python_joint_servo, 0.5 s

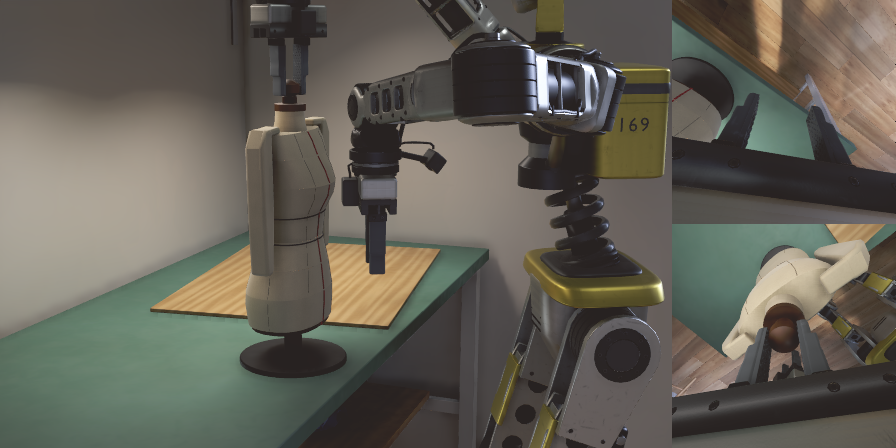R joints 141 0 -125 73 -31 83 101, 435 14 429, 1 0 -100, -76 -65 -1, 28. L joints 103 59 -107 133 -89 81 -107, 320 200 206, 0 0 -100, 0 100 0, 52. Torso joints 454. Base. Camera 428 1486 524, -4 -98 -20, -100 4 0
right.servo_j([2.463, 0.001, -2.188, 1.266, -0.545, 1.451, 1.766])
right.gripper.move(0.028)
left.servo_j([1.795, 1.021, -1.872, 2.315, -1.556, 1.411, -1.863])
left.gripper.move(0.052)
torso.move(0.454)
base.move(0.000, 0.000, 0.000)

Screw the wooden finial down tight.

right.servo_j([2.506, -0.038, -2.271, 1.264, -0.457, 1.424, 2.603])
right.gripper.move(0.000)
left.servo_j([1.795, 1.021, -1.871, 2.314, -1.555, 1.412, -1.863])
